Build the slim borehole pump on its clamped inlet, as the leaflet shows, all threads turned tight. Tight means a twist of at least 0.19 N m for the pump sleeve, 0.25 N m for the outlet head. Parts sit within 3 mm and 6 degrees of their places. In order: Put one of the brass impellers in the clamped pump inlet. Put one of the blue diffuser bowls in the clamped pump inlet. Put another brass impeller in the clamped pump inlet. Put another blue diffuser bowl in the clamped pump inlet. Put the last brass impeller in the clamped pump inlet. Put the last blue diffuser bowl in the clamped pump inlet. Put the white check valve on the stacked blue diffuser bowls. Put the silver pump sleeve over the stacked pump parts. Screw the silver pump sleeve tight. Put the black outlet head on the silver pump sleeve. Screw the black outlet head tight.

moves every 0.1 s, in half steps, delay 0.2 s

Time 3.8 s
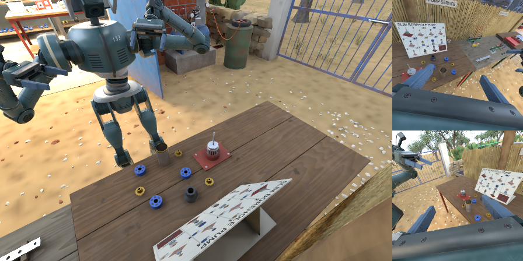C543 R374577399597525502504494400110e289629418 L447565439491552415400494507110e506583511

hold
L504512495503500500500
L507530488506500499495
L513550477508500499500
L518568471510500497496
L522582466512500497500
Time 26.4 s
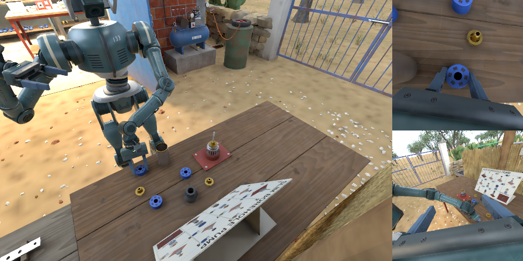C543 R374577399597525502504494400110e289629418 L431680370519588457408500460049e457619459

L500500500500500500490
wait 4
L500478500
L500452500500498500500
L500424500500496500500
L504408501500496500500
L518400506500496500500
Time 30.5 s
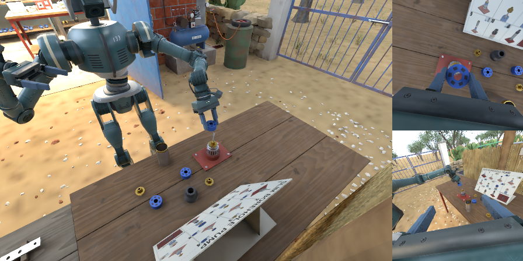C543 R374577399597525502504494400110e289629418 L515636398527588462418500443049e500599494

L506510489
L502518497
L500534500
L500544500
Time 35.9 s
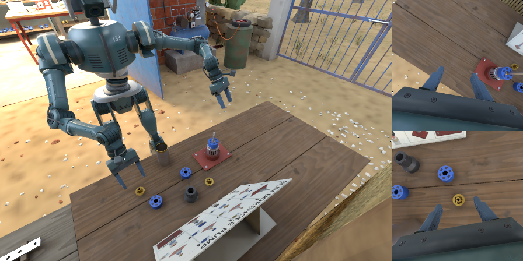C543 R434666348532588465426500433074e350625401 L537637441541586471442500419064e504593533

R511536489e514492498
R514542488500500500478
R512542491
R507538495500500500491
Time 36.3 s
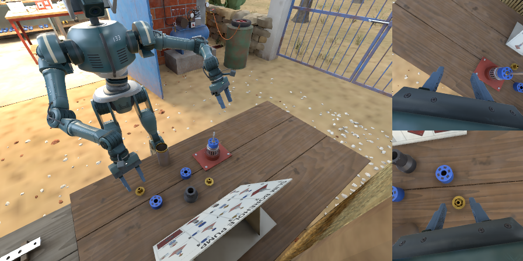C543 R436671346532588465426500433050e352623400 L537637441541586471442500419064e504593533

R501530498
R500520500
R500510500
hold
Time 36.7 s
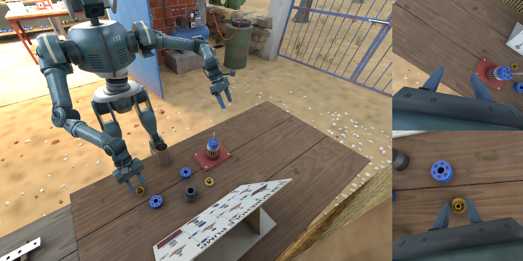C543 R437679345532588466426500433036e355624402 L537637441541586471442500419064e504593533

hold
R500500500500500500472
hold
hold
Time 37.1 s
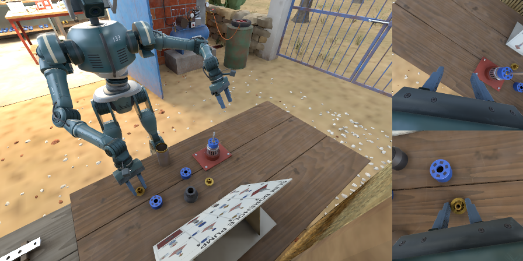C543 R437679345532588465426500433036e356624402 L537637441541586471442500419064e504593533

hold
hold
hold
hold
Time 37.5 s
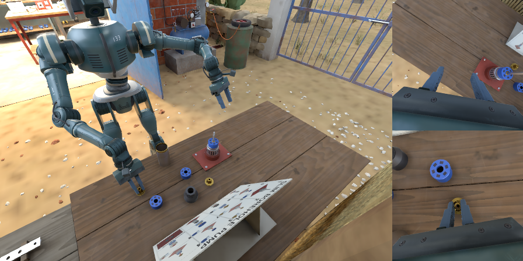C543 R437679345532588465426500433015e356624402 L537637441541586471442500419064e504593533

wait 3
R500484500
R500464500
R500442500
R500430500
R502420501
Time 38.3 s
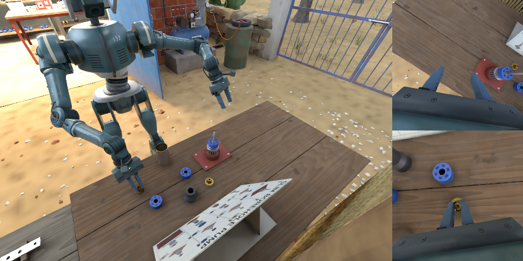C543 R437674345532588465426500433015e355623401 L537637441541586471442500419064e504593533

R500418500
R500426500
R500434500
R500446500
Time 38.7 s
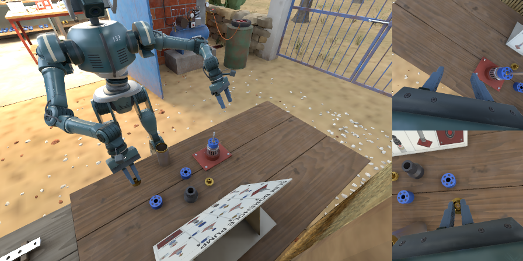C543 R437658345532588465426500433015e353619398 L537637441541586471442500419064e504593533

R500458500
R500476500
hold
hold
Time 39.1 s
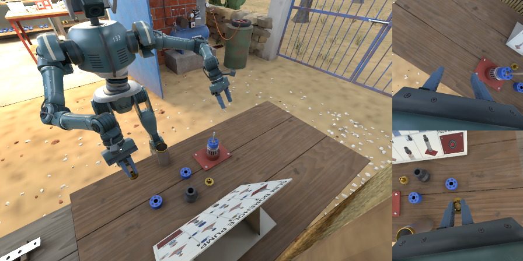C543 R437647345532588465426500433015e353615395 L537637441541586471442500419064e504593533

hold
R500500500
hold
B502498506
B505493515
B510488527
B514484538
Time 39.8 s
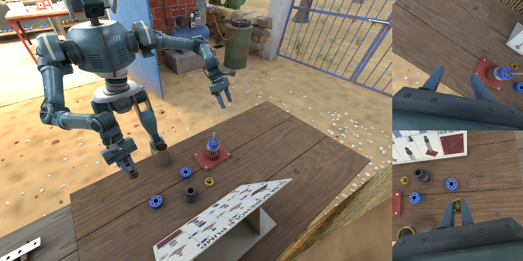C543 R438647345532588466426500432015e354614395 L538637442541586471442500418064e504593533

B518480548
B521477556
B524473564
B527471570
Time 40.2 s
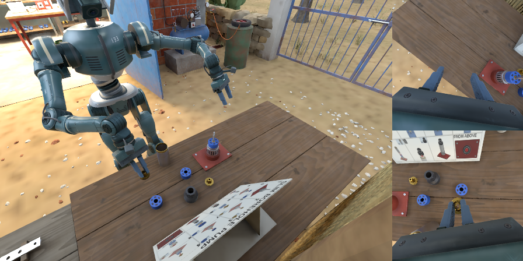C543 R451647345535588469434500425015e362614385 L540637451544586475451500413064e497593539

B529469575
B530468578
B531468581
B531468581
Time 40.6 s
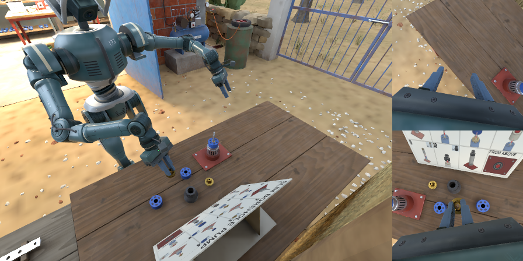C543 R477647347541588477450500413015e382614369 L543636470548586485470500405064e483593547

B530468579
B529469576
B527471572
B525473566
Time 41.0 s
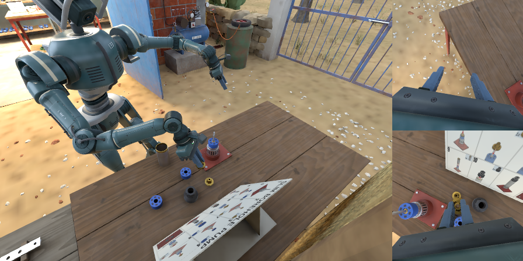C543 R506647358545588487472500404015e409614357 L541637493550586497493500400064e465593553

B522476558
B518479550
B514483540
B511488530
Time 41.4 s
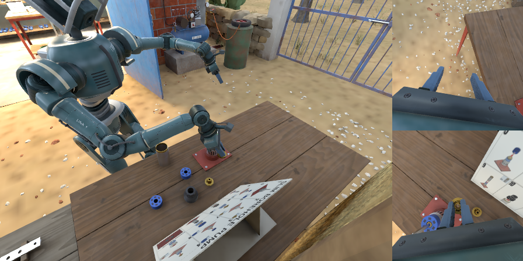C543 R528647371547588496492500400015e433614351 L535637510550586507513500401064e449593555

B507493518
B503497508
hold
hold
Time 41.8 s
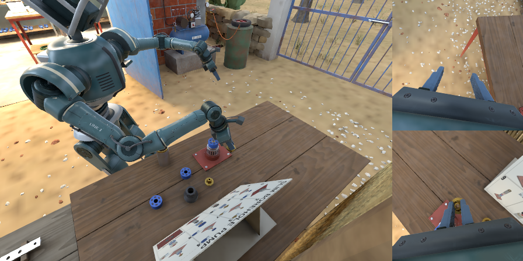C543 R537647380547588501501500400015e444614350 L532637519549586511522500403064e441593554

hold
hold
R498480500500506500500
R492456504500512500500
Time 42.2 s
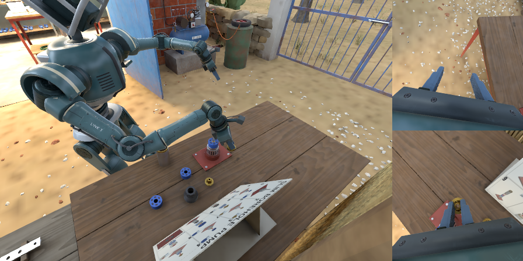C543 R537647380547588501501500400015e444614350 L531637519549586512523500403064e441593554

R475440517500516500500
R454438531500518500500e504486492
R434444540500520500500e503476478
R424454546500518502500e504464472
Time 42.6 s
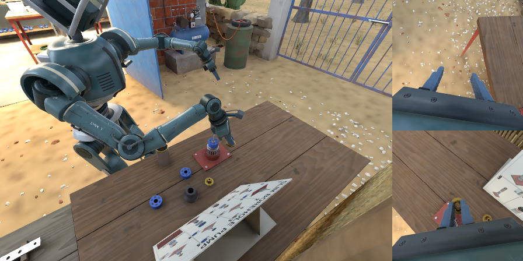C543 R535639381547588498494500400015e445613350 L531637519549586512523500403064e441593554

R423466550498518502500e507460476
R427480548498518502500e509458483
R442504537500518502500e507470490
R457524524500518502500e506484500
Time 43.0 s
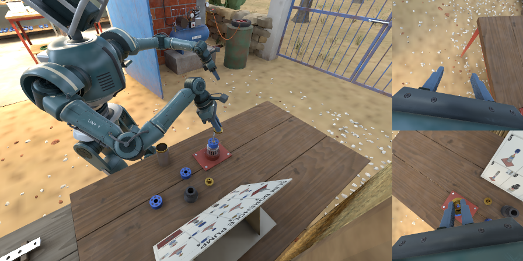C543 R520629391547588491481500402015e446606345 L531637519549586512523500403064e441593554

R477532511500516502500e502496500
R492528504500510500500e500498500
R498518500e498500496
hold
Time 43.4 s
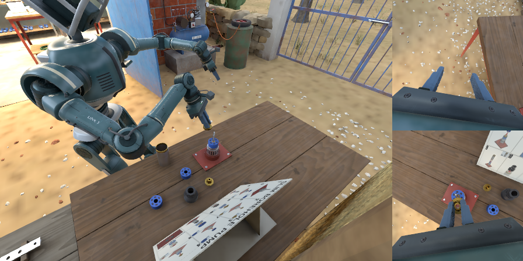C543 R511632397544588485468500405015e447602344 L531637519549586512523500403064e441593554

hold
hold
hold
R518502497
R536504492
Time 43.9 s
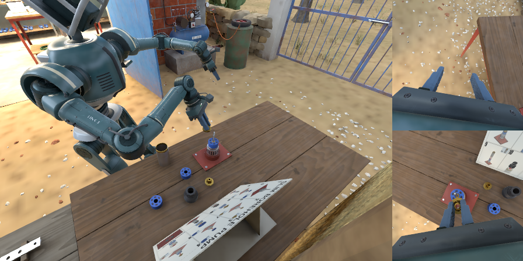C543 R511634397544588484467500406015e447602344 L531637519549586512523500403064e441593554

R540504492
R534504494
R520506497
R506508498
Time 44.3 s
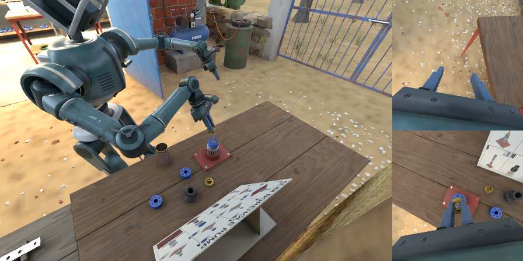C543 R517635395544588484467500406015e448601345 L531637519549586512523500403064e441593554

R500512500
R500512500
R500512500
R498512500
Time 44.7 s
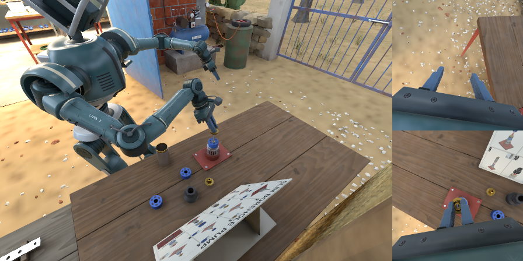C543 R519637395544588484467500406015e448602346 L531637519549586512523500403064e441593554

hold
R500506500
hold
hold
